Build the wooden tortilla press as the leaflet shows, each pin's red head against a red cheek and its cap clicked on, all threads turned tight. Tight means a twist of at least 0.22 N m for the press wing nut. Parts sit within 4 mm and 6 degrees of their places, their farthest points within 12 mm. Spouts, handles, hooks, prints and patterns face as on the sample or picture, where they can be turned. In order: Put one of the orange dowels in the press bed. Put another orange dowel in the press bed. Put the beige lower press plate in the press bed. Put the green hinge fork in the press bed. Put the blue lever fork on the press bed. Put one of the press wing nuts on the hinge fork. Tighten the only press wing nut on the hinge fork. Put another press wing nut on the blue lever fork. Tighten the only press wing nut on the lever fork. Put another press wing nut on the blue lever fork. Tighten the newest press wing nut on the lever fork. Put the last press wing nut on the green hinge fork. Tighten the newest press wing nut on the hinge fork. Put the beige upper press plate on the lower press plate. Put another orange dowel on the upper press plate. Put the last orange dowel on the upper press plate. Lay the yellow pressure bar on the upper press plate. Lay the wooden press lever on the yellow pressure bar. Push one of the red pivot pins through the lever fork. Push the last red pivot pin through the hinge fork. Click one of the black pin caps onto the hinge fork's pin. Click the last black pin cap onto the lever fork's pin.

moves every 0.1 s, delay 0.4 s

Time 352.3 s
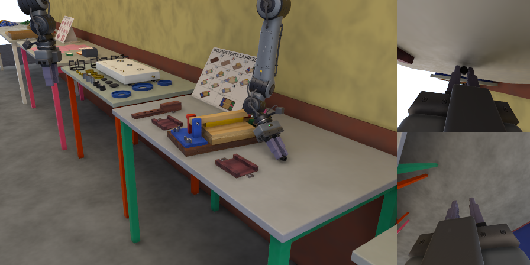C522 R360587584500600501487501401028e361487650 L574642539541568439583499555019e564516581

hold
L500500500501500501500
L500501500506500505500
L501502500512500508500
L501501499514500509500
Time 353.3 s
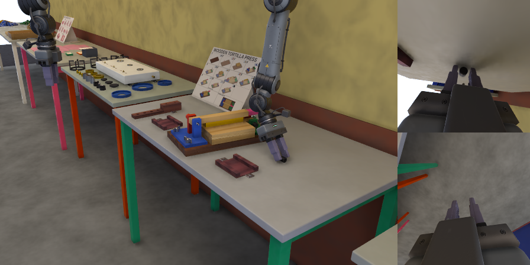C522 R360587584500600501487501401028e361487650 L574644539532582453583499555029e569511578

L500502501515500510500
L500502501515500510500
L499501501514500510500
L499501502513500509500
L499500501508500505500
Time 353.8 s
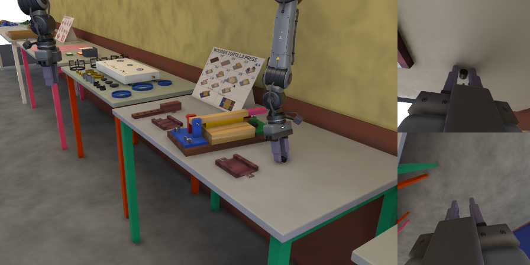C522 R360587584500600501487501401028e361487650 L574645540514597479583500555029e574504572

L499500500503500502500
hold
L500500500500500500472
hold
hold
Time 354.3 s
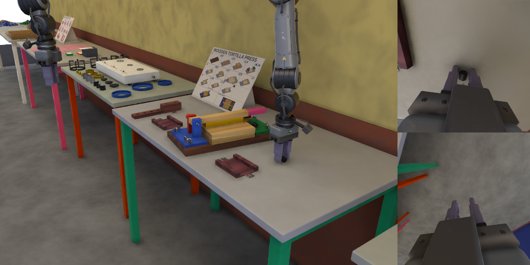C522 R360587584500600501487501401028e361487650 L574645540500600500583500555029e569505570

hold
hold
hold
hold
hold
R512503502500503498472 L500488500
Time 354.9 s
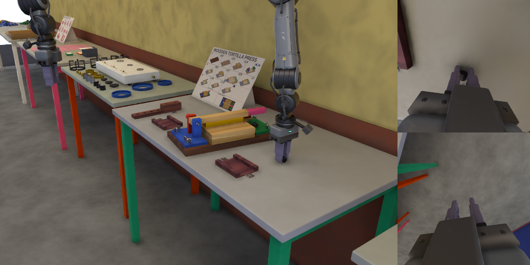C522 R360587584500600501487501401028e361487650 L574645540499600500583500555019e569505570

R526505504499506496500 L500474500
R540508505499508495500 L503461499e530458488
R547509506499511493500 L500454501e530452489
R551509506498512492500 L498450500500499500500e527451492
R552510507497512493500 L497453502500496500500
R552510507497512493500 L492464503500491501500
